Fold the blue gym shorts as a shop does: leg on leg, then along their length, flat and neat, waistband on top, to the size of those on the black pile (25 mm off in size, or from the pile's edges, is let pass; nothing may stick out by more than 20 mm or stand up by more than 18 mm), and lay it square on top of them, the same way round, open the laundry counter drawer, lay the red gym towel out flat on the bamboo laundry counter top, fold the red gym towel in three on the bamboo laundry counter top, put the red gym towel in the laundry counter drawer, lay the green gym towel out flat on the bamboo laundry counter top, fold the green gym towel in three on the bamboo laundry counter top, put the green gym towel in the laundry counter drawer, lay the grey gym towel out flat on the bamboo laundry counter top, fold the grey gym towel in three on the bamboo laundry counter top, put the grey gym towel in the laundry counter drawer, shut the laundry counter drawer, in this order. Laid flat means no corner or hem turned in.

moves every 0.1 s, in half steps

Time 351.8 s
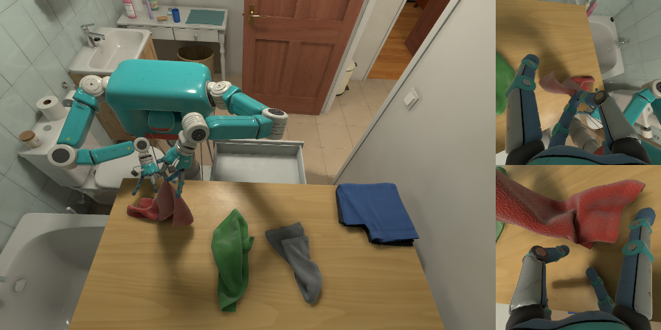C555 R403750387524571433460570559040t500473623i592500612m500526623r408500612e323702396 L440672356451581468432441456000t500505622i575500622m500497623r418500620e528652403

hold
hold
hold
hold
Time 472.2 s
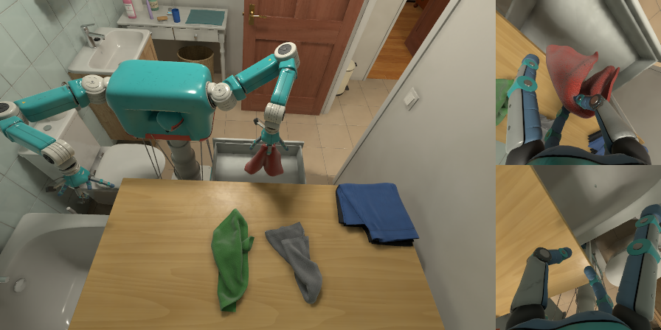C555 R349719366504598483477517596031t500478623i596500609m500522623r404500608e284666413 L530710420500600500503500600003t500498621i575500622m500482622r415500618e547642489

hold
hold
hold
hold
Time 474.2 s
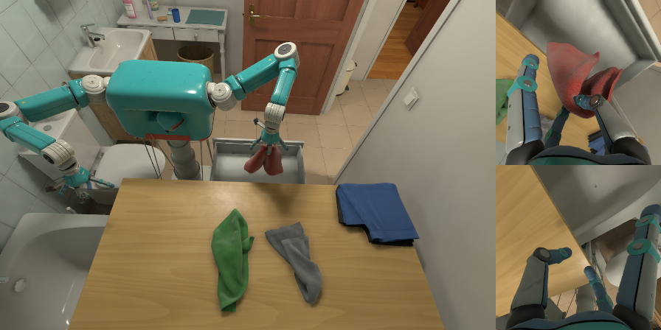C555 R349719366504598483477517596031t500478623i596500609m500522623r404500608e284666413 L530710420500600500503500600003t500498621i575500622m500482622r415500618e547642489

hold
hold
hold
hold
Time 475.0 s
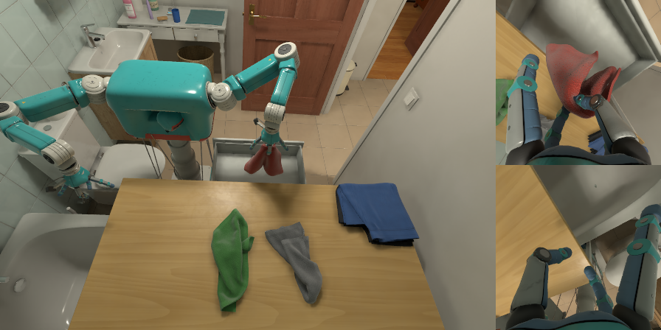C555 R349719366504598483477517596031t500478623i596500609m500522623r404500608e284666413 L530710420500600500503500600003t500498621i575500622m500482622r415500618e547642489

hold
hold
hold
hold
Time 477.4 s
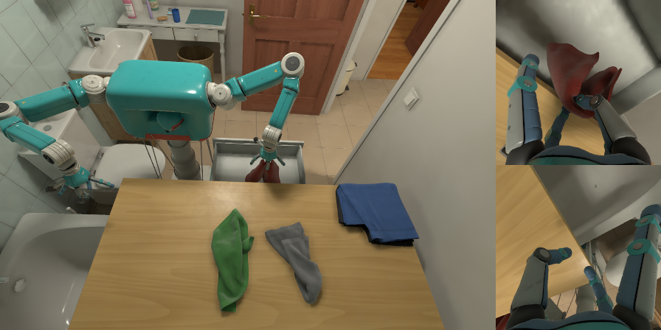C555 R349719366504598483477517596031t500478623i596500609m500522623r404500608e284666413 L532744422500600500503500600003t500498621i575500622m500482622r415500618e552644476

L502534499
L501534502
L502534503
L501532506497500499500
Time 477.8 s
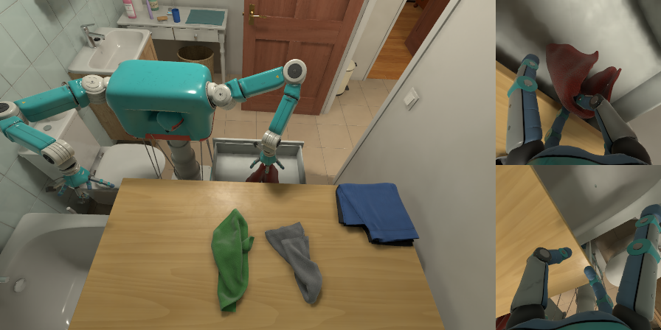C555 R349719366504598483477517596031t500478623i596500609m500522623r404500608e284666413 L533752422500600500503500600003t500498621i575500622m500482622r415500618e554647470

L502532511496500500500
L502530515
L502528518497500499500
L502524518496500500500
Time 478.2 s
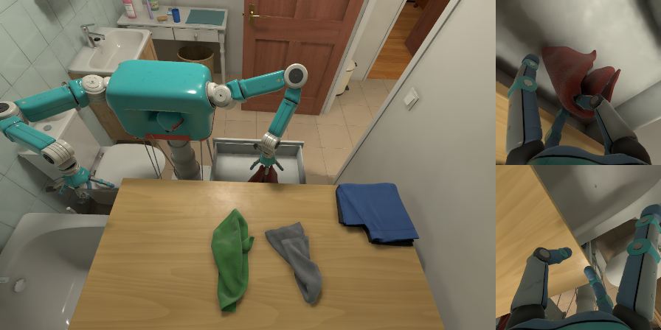C555 R349719366504598483477517596031t500478623i596500609m500522623r404500608e284666413 L533759425500600497503503600003t500498621i575500622m500482622r415500618e555649467

L501522521
L501520521497500499500
L500518523
L500514523497500499500
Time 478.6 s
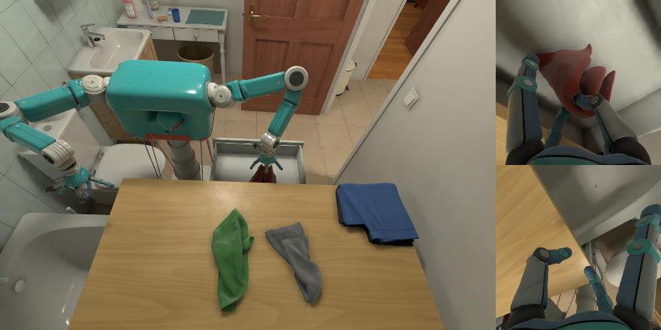C555 R349719366504598483477517596031t500478623i596500609m500522623r404500608e284666413 L533764430500600495503505600003t500498621i575500622m500482622r415500618e555650467

L500512523
L500512523497500499500
L500510523
L501506521498500501500
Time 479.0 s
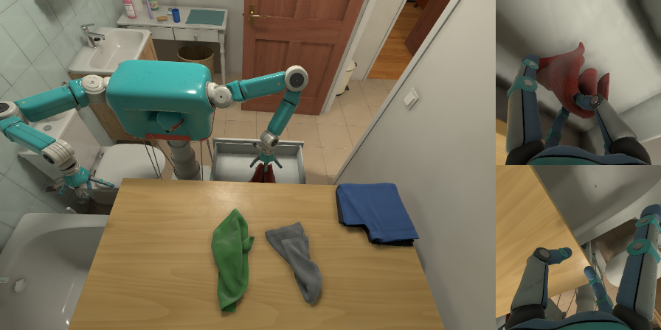C555 R349719366504598483477517596031t500478623i596500609m500522623r404500608e284666413 L533767435500600493503507600003t500498621i575500622m500482622r415500618e555650467

L501502513
L501500506
hold
hold
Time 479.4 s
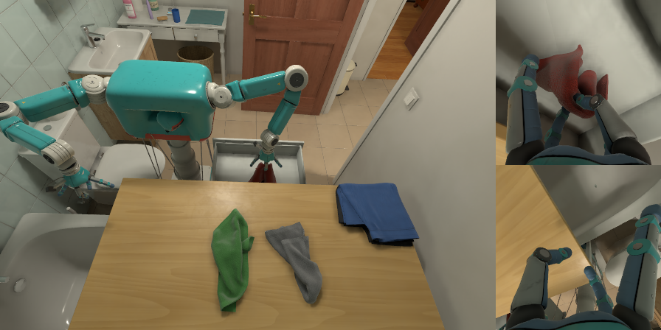C555 R349719366504598483477517596031t500478623i596500609m500522623r404500608e284666413 L534767436500600493503507600003t500498621i575500622m500482622r415500618e555650467

hold
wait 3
L500488496
L502480492502500499500
L504476491e496492517
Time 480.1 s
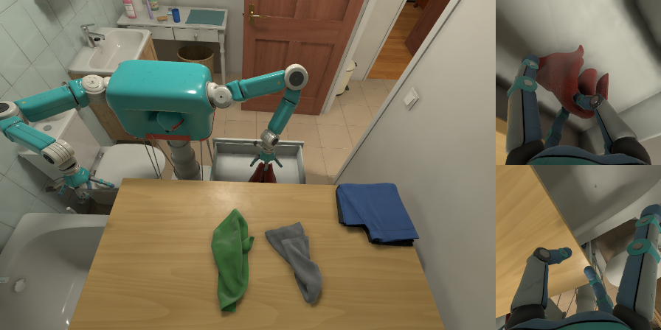C555 R349719366504598483477517596031t500478623i596500609m500522623r404500608e284666413 L534765435500600494503506600003t500498621i575500622m500482622r415500618e555649468

L502476492
L501476494503500501500
L503476498
L503474498
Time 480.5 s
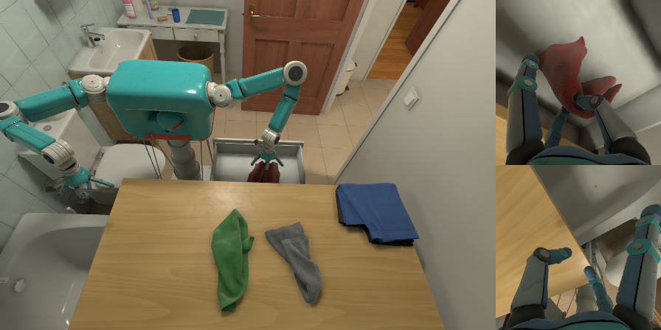C555 R349719366504598483477517596031t500478623i596500609m500522623r404500608e284666413 L535761433500600495503505600003t500498621i575500622m500482622r415500618e553647472

L503474498502500499500
L506474501503500501500
L505474504503500501500
L506472513
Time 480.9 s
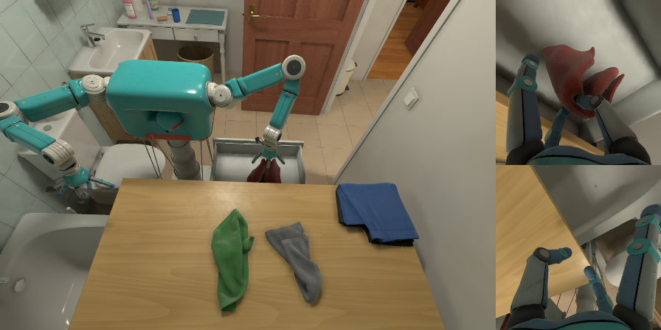C555 R349719366504598483477517596031t500478623i596500609m500522623r404500608e284666413 L535755433500600497503503600003t500498621i575500622m500482622r415500618e552643475

L506472517503500501500
L505474523503500501500
L507478526503500501500
L506484529504500500500
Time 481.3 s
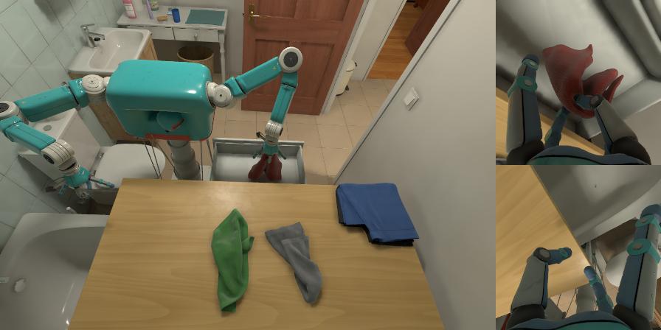C555 R349719366504598483477517596031t500478623i596500609m500522623r404500608e284666413 L537750438500600499503501600003t500498621i575500622m500482622r415500618e548639481

L507490531e488490522
L507496534504500500500e489492521
L505502539504500500500
L505504542504500500500
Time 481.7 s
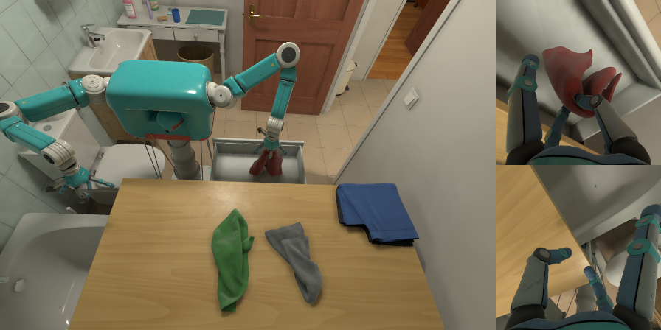C555 R349719366504598483477517596031t500478623i596500609m500522623r404500608e284666413 L538750446500600502503498600003t500498621i575500622m500482622r415500618e545636485

L504506537504500500500
L504508526504500500500
L502512515
L501520502503500501500
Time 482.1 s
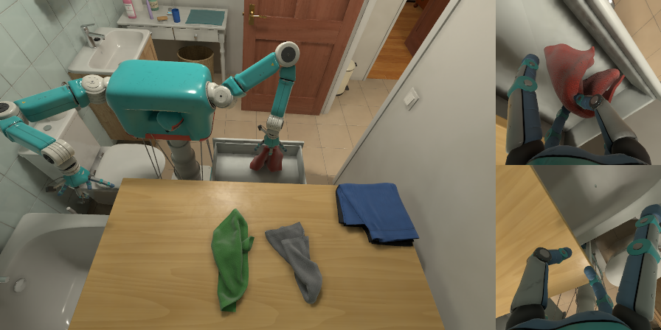C555 R349719366504598483477517596031t500478623i596500609m500522623r404500608e284666413 L539752451500600505503495600003t500498621i575500622m500482622r415500618e545636485

L500528493
L500530488500500500500
L501526486
L498522482497500499500
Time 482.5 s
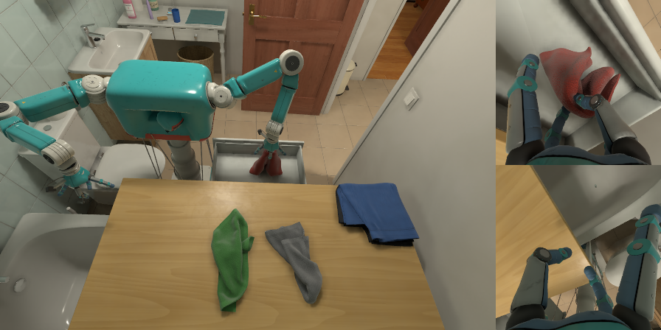C555 R349719366504598483477517596031t500478623i596500609m500522623r404500608e284666413 L539759449500600505503495600003t500498621i575500622m500482622r415500618e550641479

L499518479
L500516477497500499500
L499516472496500500500
L499516472496500500500
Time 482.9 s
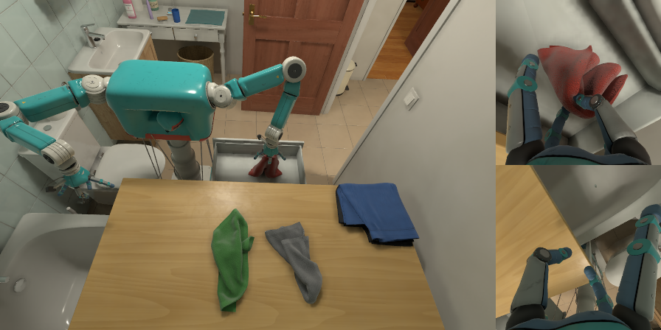C555 R349719366504598483477517596031t500478623i596500609m500522623r404500608e284666413 L539763444500600503503497600003t500498621i575500622m500482622r415500618e553645474

L499514472
L499512472497500499500
L500514474496500500500
L500514477
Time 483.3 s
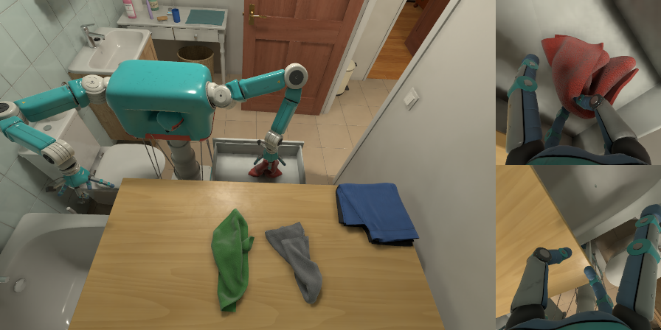C555 R349719366504598483477517596031t500478623i596500609m500522623r404500608e284666413 L539767437500600500503500600003t500498621i575500622m500482622r415500618e555649469

L498514478497500499500
L499514479
L500512481497500499500
L500512481
